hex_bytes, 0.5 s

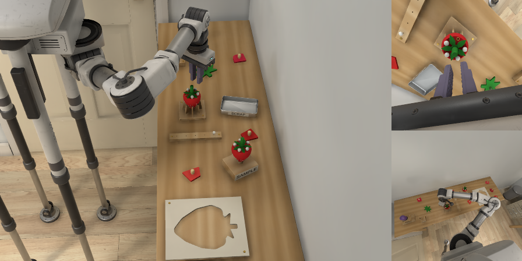R -5 998 1196, -1 100 1, -80 -1 60, 16. Base. Camera 1133, -1 72 69, 100 1 0

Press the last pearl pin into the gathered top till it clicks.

A0348C84A80A7E8AE5DB7800800800
